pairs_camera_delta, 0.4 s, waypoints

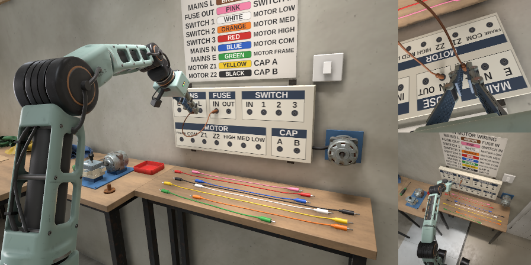R -24 -88 936, 43 44 79, -86 -7 51, 11. Base. Camera 412, -6 -97 -23

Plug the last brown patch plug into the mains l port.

position x=+6 y=-1 z=+12 rotation rx=-0.3 ry=-0.1 rz=-0.1 grip=-11 | base forward=+0 left=+0 turn_left=+0.0
